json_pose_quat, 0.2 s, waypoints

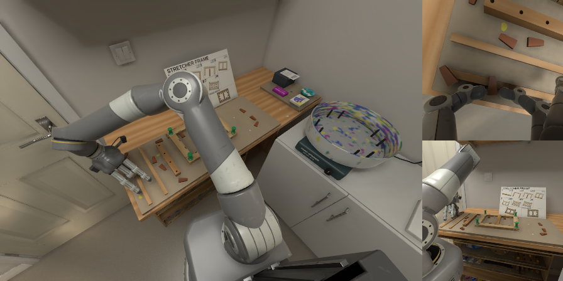R 477 347 32, 4 -28 -96, -88 -47 10, 24, tips 0 -24 158, 30 124 157, 0 23 160, -30 124 157. Camera 11 130 690, 59 -22 -78, -35 -94 0
{"arm": {"position": [0.477, 0.347, 0.032], "rotation": [0.112, 0.853, -0.501, 0.090], "gripper": 0.024, "thumb": [0.000, -0.024, 0.158], "index": [0.030, 0.124, 0.157], "middle": [0.000, 0.023, 0.160], "ring": [-0.030, 0.124, 0.157]}}

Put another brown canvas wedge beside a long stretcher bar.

{"arm": {"position": [0.478, 0.347, 0.031], "rotation": [0.111, 0.854, -0.501, 0.090], "gripper": 0.018, "thumb": [0.000, -0.020, 0.158], "middle": [0.000, 0.019, 0.160]}}
